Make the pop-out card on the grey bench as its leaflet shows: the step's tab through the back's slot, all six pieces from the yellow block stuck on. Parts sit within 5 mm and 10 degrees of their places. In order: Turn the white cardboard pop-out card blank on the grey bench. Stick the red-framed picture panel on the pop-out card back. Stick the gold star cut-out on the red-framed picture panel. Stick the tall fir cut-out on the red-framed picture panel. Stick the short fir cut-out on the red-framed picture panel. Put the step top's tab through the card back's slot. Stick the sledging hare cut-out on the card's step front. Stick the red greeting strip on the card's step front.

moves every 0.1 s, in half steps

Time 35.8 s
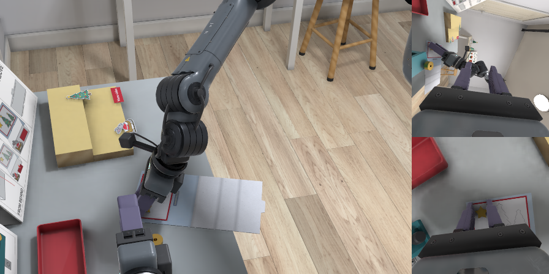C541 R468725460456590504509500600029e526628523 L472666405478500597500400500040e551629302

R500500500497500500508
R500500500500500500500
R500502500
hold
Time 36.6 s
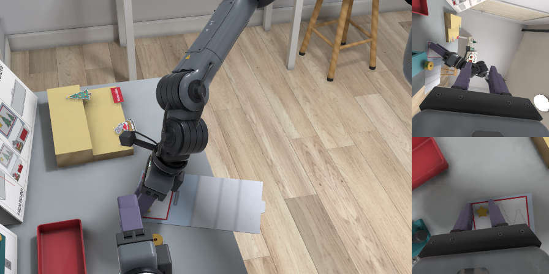C541 R468723460456590503509501600037e526628523 L472667405478500597500400500040e551629302

R502484513
R506490523
R509500526
R508508521
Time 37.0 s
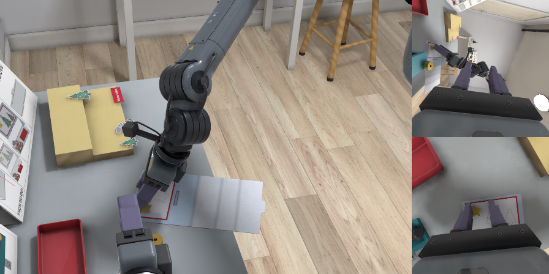C541 R469722464456590503509501600037e528625527 L472666405478500598500400500040e551629302

R505514511
R501514502
R499510498
hold
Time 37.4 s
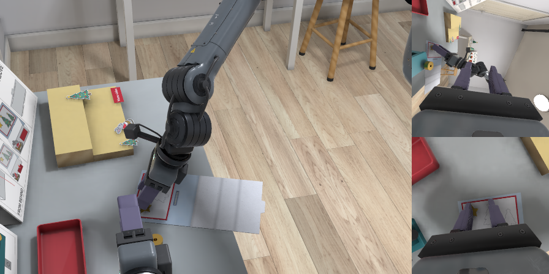C541 R469724465456590503509501600037e529625527 L472666405478500597500400500040e551629302

hold
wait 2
R501500502
R498496501
R496492501
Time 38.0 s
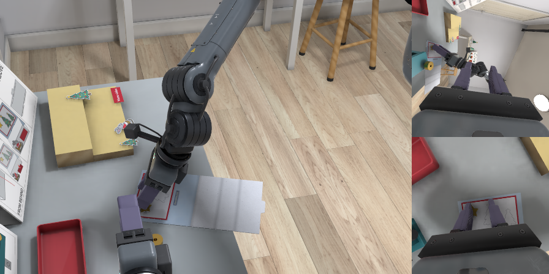C541 R469724465456590503509501600037e529625527 L472667405478500597500400500040e551629302

R494500499
R496510501
hold
hold
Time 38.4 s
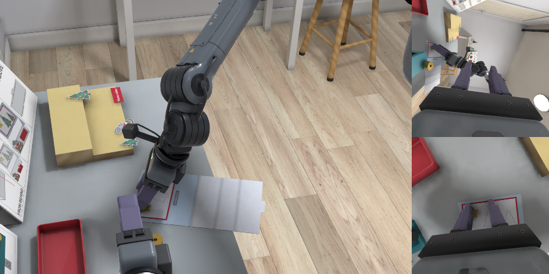C541 R469724465456590503509501600037e528625527 L472666405478500597500400500040e551629302

hold
R498484501502500499520
R498460504
R490438514
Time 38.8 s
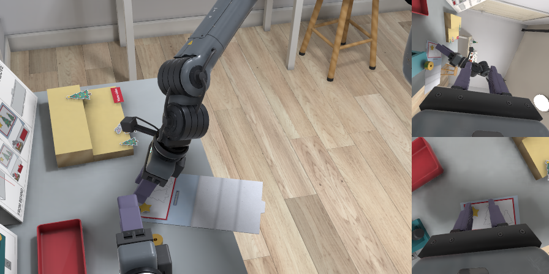C541 R468718466456590503509500600037e528624528 L472666405478500597500400500040e551629302

R483432532501498502500
R470448558500494500500
R458472579499490498500
R453488590500486500500
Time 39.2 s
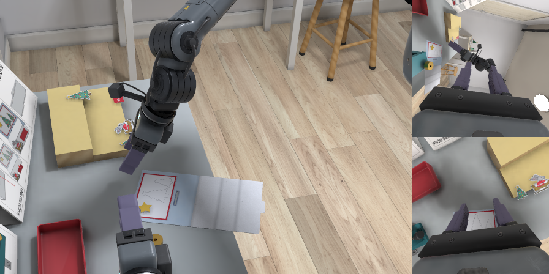C541 R462709478456590502504500600057e532615535 L472666405478500597500400500040e551629302

R453496590500486500500
R452500591500488500500
R450500592500488500500
R452500591500488500500
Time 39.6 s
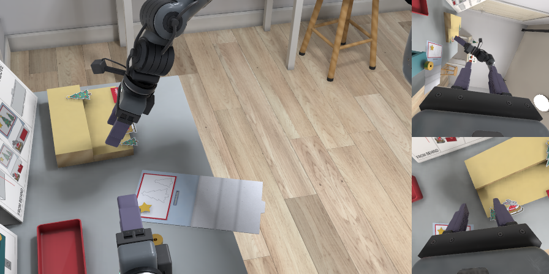C541 R450708501456590497493500600057e535609540 L472666405478500597500400500040e551629302

R452498591501488502500
R452498591501486502500
R453500592498486501500
R452500591498488501500
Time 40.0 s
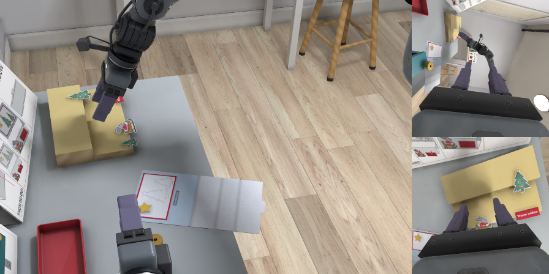C541 R439708521456590492483501598057e535609539 L472666405478500597500400500040e551629302

R452500591501488502500
R455500586501488502500
R460502578500490500500
R468500562500492500500
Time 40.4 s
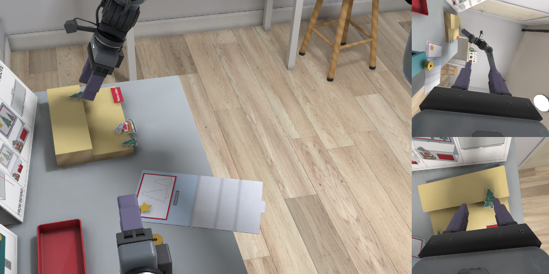C541 R430708539457589487474501597057e527612533 L472666405478500597500400500040e551629302

R475500545501496502500
R489500525
hold
R500500503
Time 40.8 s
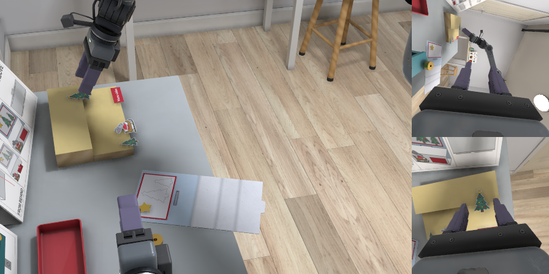C541 R428708544456589487473500596057e522613528 L472666405478500597500400500040e551629302

R498500501500500500500
hold
R500500500
R501504502
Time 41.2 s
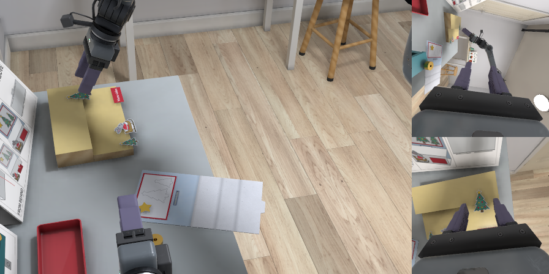C541 R428708544456589487473500596057e521613527 L472666405478500597500400500040e551629302

R503520500
R504538499
R504536499503500500500
R503522500503500500500
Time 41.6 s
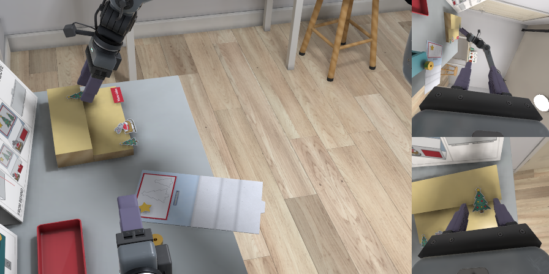C541 R428715544456589488473499596057e520617524 L472666405478500597500400500040e551629302

R501508502
hold
hold
R500500500500500500484
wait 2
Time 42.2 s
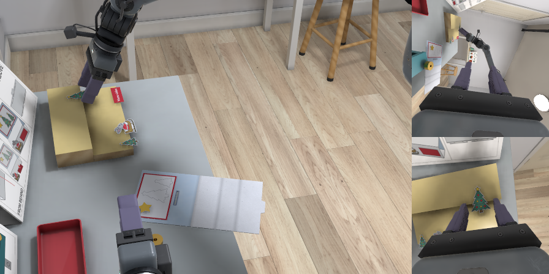C541 R429715544456589488473499596057e520617523 L472666405478500597500400500040e551629302

hold
hold
hold
R499498498500500500497
R499488498
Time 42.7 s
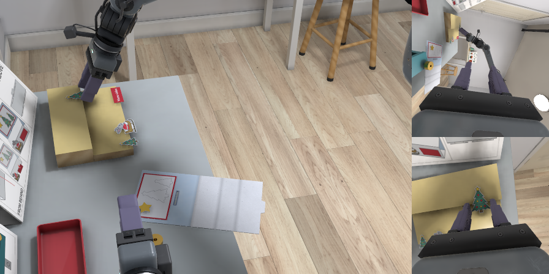C541 R428715544456589488473499596044e520617523 L472666405478500597500400500040e551629302

R504476495
R517470478500502500500
R533470457499506498500
R547482435499510498500e556464558
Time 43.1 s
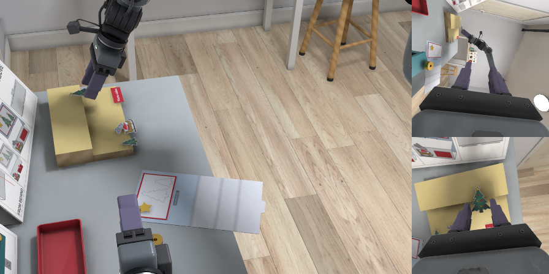C541 R433709537456589490476499597044e528612534 L472667405478500598500400500040e550629302

R555494419500512500500
R561500413500512500500
R561500413499510498500
R560500411499510498500
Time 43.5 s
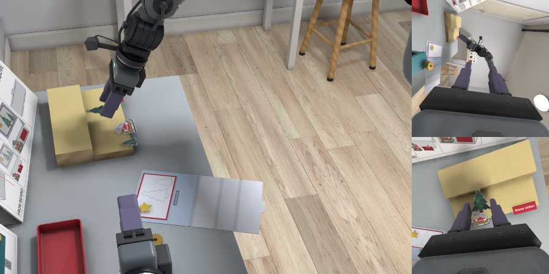C541 R446708518456590494485499599044e537607542 L472666405478500598500400500040e550629302

R560502411500512500500
R559502414500512500500
R560502416499512498500
R559506414499512498500
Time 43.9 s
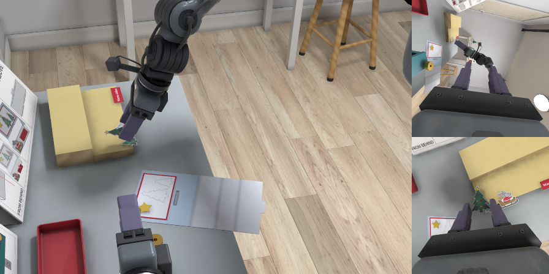C541 R460709499456590499495499600044e540606543 L472666405478500598500400500040e550629302

R559512414500512500500
R557518415500512500500
R556526421500512500500
R553530426500512500500
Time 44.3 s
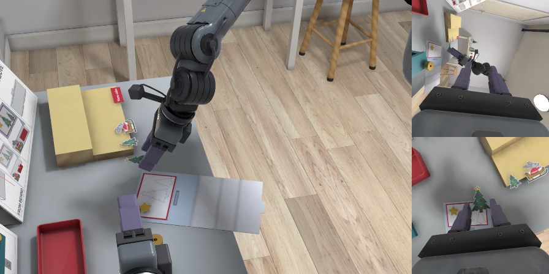C541 R472713480455589503504499600044e537613539 L472666405478500598500400500040e550629302

R547532432500510500500
R538528446500508500500e483534473
R527520461500506500500
R513510481
